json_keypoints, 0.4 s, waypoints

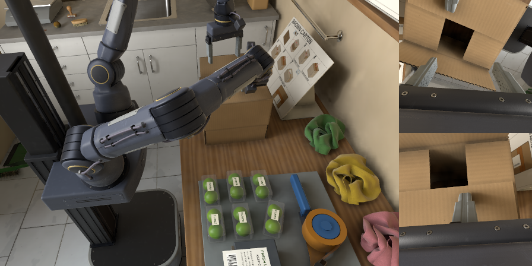R 561 49 1084, 2 59 -81, 100 -1 1, 0. L 501 128 1171, 0 -1 -100, -96 -28 0, 96. Base. Camera 351 -725 1657, 4 71 -71, 99 -10 -5
{"right": {"points": [559.3, -21.4, 1181.0, 551.3, 49.2, 1083.8, 571.3, 48.9, 1084.0]}, "left": {"points": [500.5, 128.9, 1291.3, 445.0, 112.0, 1171.4, 556.2, 144.5, 1171.3]}, "base": [0.0, 0.0, 0.000]}

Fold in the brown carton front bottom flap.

{"right": {"points": [559.4, -22.1, 1176.0, 550.9, 47.5, 1078.1, 570.9, 47.3, 1078.2]}, "left": {"points": [461.2, 154.4, 1294.1, 449.2, 129.0, 1174.3, 472.4, 177.6, 1173.8]}}
